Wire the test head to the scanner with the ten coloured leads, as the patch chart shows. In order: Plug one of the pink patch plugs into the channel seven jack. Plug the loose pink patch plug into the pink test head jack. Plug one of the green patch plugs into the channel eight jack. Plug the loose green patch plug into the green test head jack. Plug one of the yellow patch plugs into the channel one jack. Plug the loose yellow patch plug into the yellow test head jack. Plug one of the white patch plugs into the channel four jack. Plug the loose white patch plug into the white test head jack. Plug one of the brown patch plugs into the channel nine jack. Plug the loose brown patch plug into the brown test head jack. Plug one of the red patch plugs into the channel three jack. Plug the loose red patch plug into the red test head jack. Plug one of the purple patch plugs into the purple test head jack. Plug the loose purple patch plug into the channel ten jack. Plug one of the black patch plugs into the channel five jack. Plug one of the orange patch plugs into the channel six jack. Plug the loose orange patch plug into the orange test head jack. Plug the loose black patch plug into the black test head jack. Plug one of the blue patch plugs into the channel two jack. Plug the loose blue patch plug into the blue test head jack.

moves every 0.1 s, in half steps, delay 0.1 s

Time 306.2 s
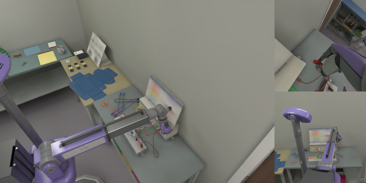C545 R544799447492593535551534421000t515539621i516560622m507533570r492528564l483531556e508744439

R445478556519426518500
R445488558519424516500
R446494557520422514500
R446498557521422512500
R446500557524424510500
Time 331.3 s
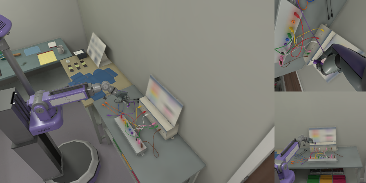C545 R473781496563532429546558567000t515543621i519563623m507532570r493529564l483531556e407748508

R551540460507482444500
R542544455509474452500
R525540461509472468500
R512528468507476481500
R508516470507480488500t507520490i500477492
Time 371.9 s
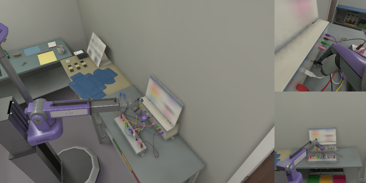C545 R512831499531587538554517417000t515540622i516560622m507533570r492528564l483531556e455780496

R510502510499516502500t508538476
R510500510499516502500i509460478
R509502512499514502500
R511502513499512502500
R513504514499512502500t512537476
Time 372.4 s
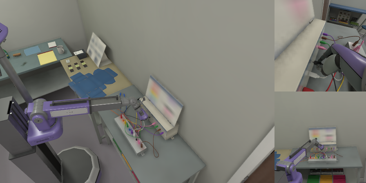C545 R514831501534588533542517411000t512541621i516560622m507533570r492528564l483531556e458780501

R513504514499510502500t510538474i508461479
R514504515502506501500
R514504515502504501500
R513506514t512536477
hold
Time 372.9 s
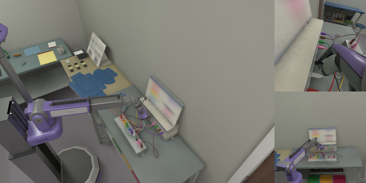C545 R515831502535589530534517408000t509544620i516563622m507533570r492528564l483531556e461779505

R512506511
hold
hold
R511506513501500498500
R510506515500504500500
R511506518500506500500
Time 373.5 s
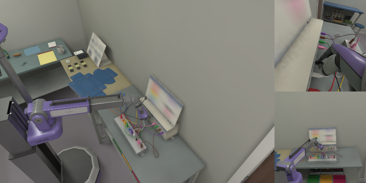C545 R515831502535589529533517407000t508545619i516563622m507533570r492528564l483531556e462779506

R511506518500504500500
R512508516500502500500
hold
R509506512503500499500
hold
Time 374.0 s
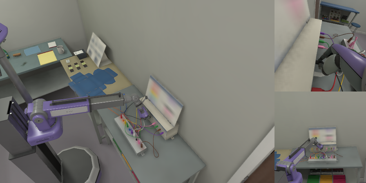C545 R515831503536590526528516405000t508546619i515565623m507533570r492528564l483531556e463779508

hold
hold
R505508507501490498500t509525485i506465486
R502508504502482497500t503509496i502488497r500500499
R500508500504476498500t500499500i500501500m500500499r500500499l499500500
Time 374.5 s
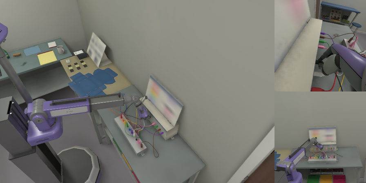C545 R515831503536589527531516406000t509546619i516565623m507533570r492528564l483531556e462779508

R500508500504476498500m500501500r499500500l499500500
R500506500504484498500t499499500i500499500m500501500r499500500l501500500
R498502499501492498500i500499500m500500499r501500500l501500500
Rt500497500i500501500m500500499r501500500
Rt502492501i500504500m500500504r500500503l500500502
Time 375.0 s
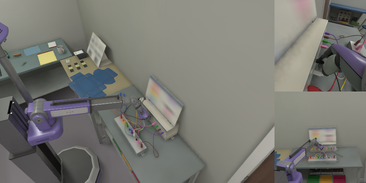C545 R515832504533588534543517412000t509544619i515569623m507533570r493528564l483531556e459780503

Rt504488502i500505500m500501506r499499505l500500508
Rt505488502m500502511r499501509l500500510
R497496498t504491502i500501500m500501505r499501506l500500506
R495486497t503492502i499498500m500500507r500501504l500500505
R487474495t502492502m500501506r500501503l500500504
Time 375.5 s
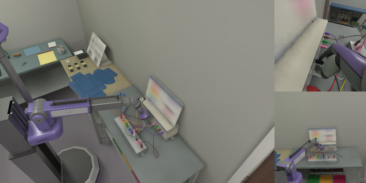C545 R515832503533588534543517412006t514533621i515573623m507534580r492529573l482531564e459780503

R467456497502494501500i500497500r500501503l500500504
R444444505501486503500t501494501i500497500
R421446521500474507500t499500500i500497500m500501502r500501502l500501502
R403458536502462513500t499502500i500497500
R398470545503450515500i500497500l500501502
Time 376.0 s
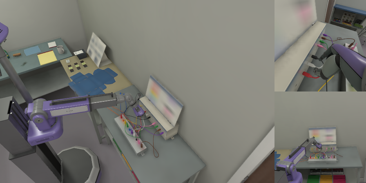C545 R502821506526589538553519418011t516526623i515569623m507536586r492530577l482531569e450771501

R397480546503444515500
R401488547504440514500l500501501
R404492546506436513500l500501501
R408496544507434511500
R409498545507432508500
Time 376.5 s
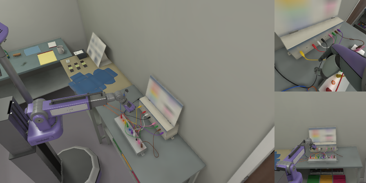C545 R476817518494589545584529454008t515528623i515566623m507536587r492531578l482532570e431764499

R410498543509432505500t500501499
R409500545512430500500
R408502544514430496500
R410504543515432495500
R408508544517434491500
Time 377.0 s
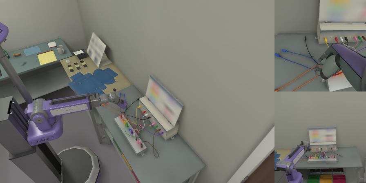C545 R455817528470586541595531504007t515529622i515566623m507536587r492531578l482532570e419765496

R407514545519436490500
R404522546519438490500
R404530546519440490500
R404546546521444491500
R407558545519452495500
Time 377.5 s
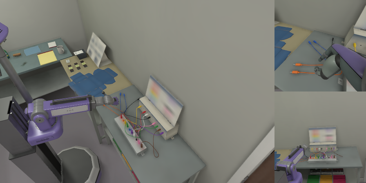C545 R428823541456584532578517561007t515529622i515566623m507536587r492531578l482532570e408772496

R421566540514462499500
R440566532510474503500
R464554523505486503500
R480538514
R493518505
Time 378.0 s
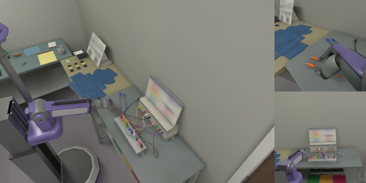C545 R413837549450582528560510579007t515529622i515566623m507536587r492531578l482532570e402787501

R497506501
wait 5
R501500498
hold
hold
hold
R495500501
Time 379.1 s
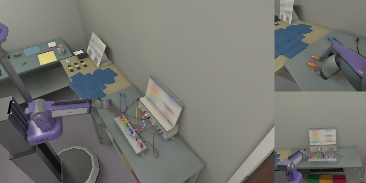C545 R412839550449581528560510579007t515529622i515566623m507536587r492531578l482532570e402789502

R493504505
R485510510
R480516514498500499500
R479522516
R483524513
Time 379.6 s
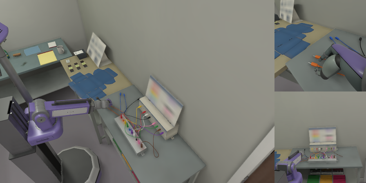C545 R409842553450582528560510579007t515529622i515566623m507536587r492531578l482532570e399791503

R489520507
R495514501
R498506499
hold
hold
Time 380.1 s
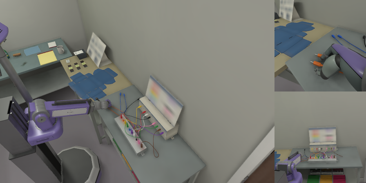C545 R407846554450582528560510579007t515529622i515566623m507536587r492531578l482532570e397794505

hold
R501500498t500503500i501496499
R501504498t500504500i501495499
Ri500497500
R499504497t500504500i500502500
Rt500503500
Rt500504500i500499500
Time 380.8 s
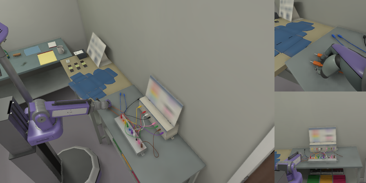C545 R407847554450582528560510579001t515533622i516562622m507536587r492531578l482532570e398795505

Rt500503500i500496499
Rt500503500
Rt500501500
Rt501508497i501493499m500500499r500500498l501500499
Rt502518492i503483495m500498496r500499496l501499496
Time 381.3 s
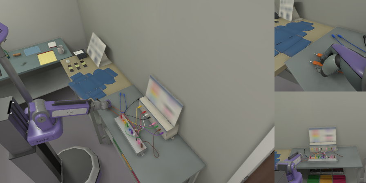C545 R407847554450582528560510579000t515536622i516561622m507536587r492531578l482532570e398795505

Rt503526487i504474490l502499496
Rt503524488m500498496r500499496l502499496
Rt502518492i502481493m500498496r500499496l502500496
Rt501511497i500488497m500498496r500499496l501499496
Rm500499496r500499496l501499496
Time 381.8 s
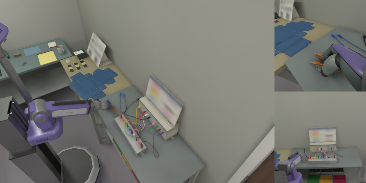C545 R407847554450582528560510579000t515538621i518559622m507534582r492530574l483531565e397795505

Rt502514495i501485496m500499496r500499496l500499496
R500494500t503519492i503482494m500499496r500499496
R500482500t503522490i503479493m500499496r500499496l500500498
R504458498t503520491i502482493m500499496r500499496l500501498
R512430495t502512495i498489496m500499496r500500496
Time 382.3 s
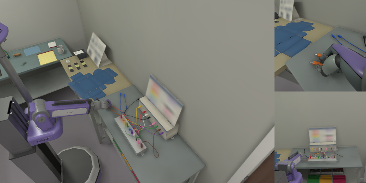C545 R407846554450582528560510579000t515538622i519559622m507532577r492528568l483530559e397794505

R528408500t503512495i499490497m500499496l500501498
R548394509500498500500t504516493i502488496m500500497
R565388512507502495500t504519492i502485495r499501498l501500500
R572390507517510487500t504521491i503481494m500501498
R575402495528520479500t504522490i504478492
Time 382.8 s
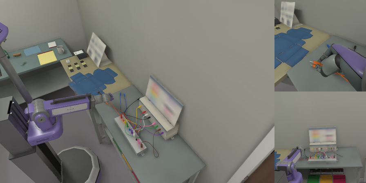C545 R416823556451583528561509579000t515538621i516559622m507532572r492528565l483531556e404776506

R582414483533530475500t504524488i505474490
R591436470535538476500t504526487l500500501
R600454463536544477500i505474489r500500498
R604474461534548481500
R602490460531552483500
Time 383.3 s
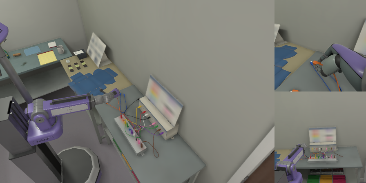C545 R439804552478578559577477559000t516538621i516559622m507532570r492529564l483531557e407770496

R601500454529556487500
R595502449526560487500
R586504439521562491500
R581504432516564496500
R575504426513566501500
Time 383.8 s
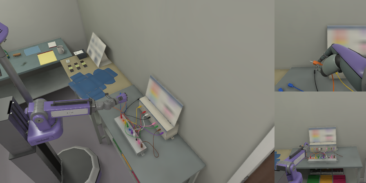C545 R462802543515564576590460517000t516538621i516559622m507532570r492528564l483531557e408779491

R567502421510564506500
R554500427508556509500
R538500443506542510500
R523500456503530511500
R518500462501524510500
